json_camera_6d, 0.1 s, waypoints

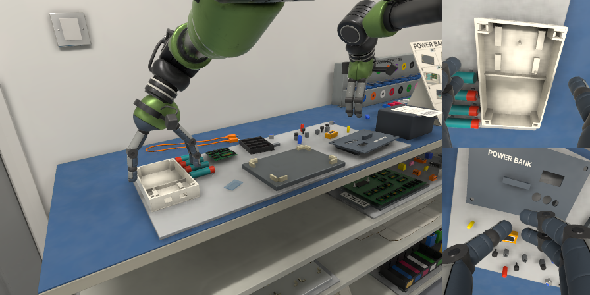R 380 -104 759, 7 93 36, -60 33 -73, 9, tips 0 -13 145, 12 12 146, -12 12 146. L -120 41 575, 7 93 36, -89 22 -41, 119, tips 0 69 146, 12 -68 147, -12 -68 147. Base. Camera 308, -7 -93 -36
{"right": {"position": [0.380, -0.104, 0.759], "rotation": [0.800, 0.165, -0.577, -0.596, 0.328, -0.733], "gripper": 0.009, "thumb": [0.000, -0.013, 0.145], "index": [0.012, 0.012, 0.146], "middle": [-0.012, 0.012, 0.146]}, "left": {"position": [-0.120, 0.041, 0.575], "rotation": [0.458, 0.291, -0.840, -0.886, 0.221, -0.407], "gripper": 0.119, "thumb": [0.000, 0.069, 0.146], "index": [0.012, -0.068, 0.147], "middle": [-0.012, -0.068, 0.147]}, "base": [0.000, 0.000, 0.000]}

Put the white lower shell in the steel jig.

{"right": {"position": [0.380, -0.104, 0.760], "rotation": [0.800, 0.165, -0.577, -0.596, 0.328, -0.733], "gripper": 0.009, "thumb": [0.000, -0.013, 0.146], "index": [0.012, 0.013, 0.146], "middle": [-0.012, 0.013, 0.146]}, "left": {"position": [-0.120, 0.062, 0.586], "rotation": [0.459, 0.291, -0.840, -0.886, 0.221, -0.407], "gripper": 0.119, "thumb": [0.000, 0.069, 0.146], "index": [0.012, -0.068, 0.147], "middle": [-0.012, -0.068, 0.147]}, "base": [-0.001, 0.000, 0.000]}
